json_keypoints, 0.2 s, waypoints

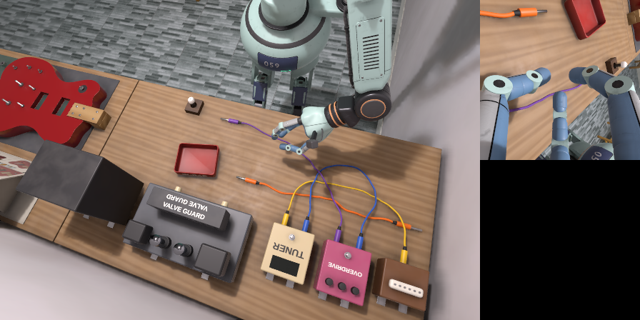R 421 76 101, 23 -76 -61, -78 -52 35, 26, tips 0 -21 147, 18 10 147, -19 11 147. Base. Camera 756 121 811, -33 -19 -93, -23 97 -12
{"arm": {"points": [393.4, 166.5, 174.1, 438.6, 87.5, 92.6, 402.9, 63.9, 108.5], "thumb": [0.0, -20.7, 146.5], "index": [18.0, 10.1, 146.6], "middle": [-18.5, 10.5, 146.5]}, "base": [0.0, 0.0, 0.000]}

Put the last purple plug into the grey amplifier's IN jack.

{"arm": {"points": [384.7, 139.5, 172.5, 414.4, 56.4, 88.0, 375.3, 38.4, 104.6], "thumb": [0.0, -20.9, 146.6], "index": [18.2, 10.3, 146.8], "middle": [-18.4, 9.9, 146.8]}, "base": [0.1, 0.0, 0.000]}
